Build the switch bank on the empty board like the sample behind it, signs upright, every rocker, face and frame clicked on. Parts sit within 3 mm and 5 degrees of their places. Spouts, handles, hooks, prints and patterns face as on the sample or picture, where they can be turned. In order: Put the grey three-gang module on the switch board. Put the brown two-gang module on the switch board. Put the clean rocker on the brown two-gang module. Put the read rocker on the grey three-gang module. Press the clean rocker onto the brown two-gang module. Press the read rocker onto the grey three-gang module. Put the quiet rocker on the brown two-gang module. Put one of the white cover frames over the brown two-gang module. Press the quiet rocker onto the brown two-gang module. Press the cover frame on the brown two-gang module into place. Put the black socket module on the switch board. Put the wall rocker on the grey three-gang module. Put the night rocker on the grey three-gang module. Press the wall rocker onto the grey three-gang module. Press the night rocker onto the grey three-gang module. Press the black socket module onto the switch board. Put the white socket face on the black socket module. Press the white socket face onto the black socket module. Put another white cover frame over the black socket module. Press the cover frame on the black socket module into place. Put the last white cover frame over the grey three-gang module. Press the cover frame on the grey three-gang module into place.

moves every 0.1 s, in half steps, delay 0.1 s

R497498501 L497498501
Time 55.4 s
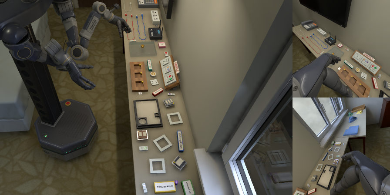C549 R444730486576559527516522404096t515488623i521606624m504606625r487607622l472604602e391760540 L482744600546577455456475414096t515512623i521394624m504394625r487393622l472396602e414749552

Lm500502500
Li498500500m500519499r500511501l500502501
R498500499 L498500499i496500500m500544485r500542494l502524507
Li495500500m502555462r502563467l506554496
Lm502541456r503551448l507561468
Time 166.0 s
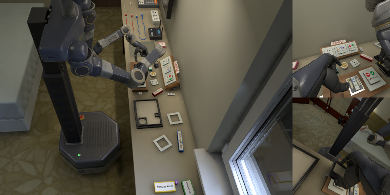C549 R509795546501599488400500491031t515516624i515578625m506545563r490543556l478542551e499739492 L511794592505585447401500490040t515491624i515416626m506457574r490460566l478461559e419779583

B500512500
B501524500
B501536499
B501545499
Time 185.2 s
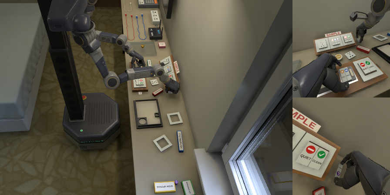C549 R565814538500600500600500492029t515517624i515576625m506545563r490542556l478542551e464766513 L506809584504587452401499489038t515490624i515416626m506457574r490459565l479460559e405777635

R498484499 L500498496533502504500i500512500
R499490502502500501500 L497502497535502503500t500490500i500513500
R499496502 L496502499535500503500t500496500i500507500e632488580
L499498497535500503500t500498500i500505500
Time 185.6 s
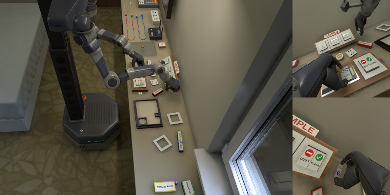C549 R565811538500600501600500492029t515517624i515576625m506545563r490542556l478542551e465765513 L505810584502597474400499490019t515478625i515430626m506457574r490460566l479461560e427777652

L500496496533500502500t500497500
L498498493527500502500t501497499i501505499
L500498496520500503500t500497500i500500499
L498498499510502502500i500499500
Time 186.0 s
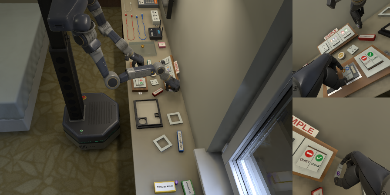C549 R565812538500600501600500492029t515517624i515576625m506545563r490542556l478542551e465766513 L506810584501600497401501490014t515475624i515434625m506457574r490460566l479461560e445773652

L497498501
L497498501500500500500
hold
hold
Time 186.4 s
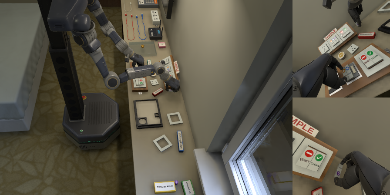C549 R565812538500600501600500492029t515517624i515576625m506545563r490542556l478542551e465766513 L506809584500600500400500490014t515474625i515432626m506456574r490460566l479461560e446773652

L497504501
L497510501
L497514501
L497518501
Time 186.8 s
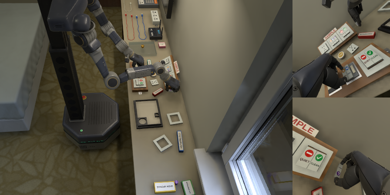C549 R565812538500600501600500492029t515517624i515576625m506545563r490542556l478542551e465766513 L506810584501600500400501490014t515474625i515433625m506456574r490460566l479461560e445773652

L497528501
L497534503t501499500
L497538503
L497542503
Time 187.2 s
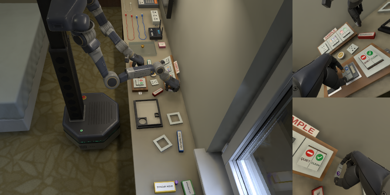C549 R565811538500600500600500492029t515517624i515576625m506545563r490542556l478542551e465765513 L506811584501600499400501490014t514474624i515433625m506456574r490460566l479461560e445773652

hold
hold
R499498502500496500500 L495536502t502502500i500494500
R492492503500492500500 L495528502t502503500i500493500
